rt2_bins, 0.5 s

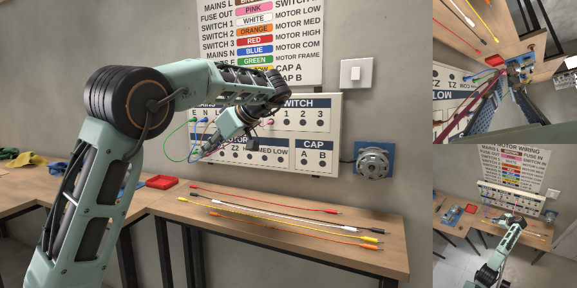R 560 73 209, 16 77 -61, -98 19 -1, 11. Base. Camera -86 -352 412, 83 50 -23, 50 -86 -6

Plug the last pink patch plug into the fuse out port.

0 103 191 134 127 128 144 255 128 128 128
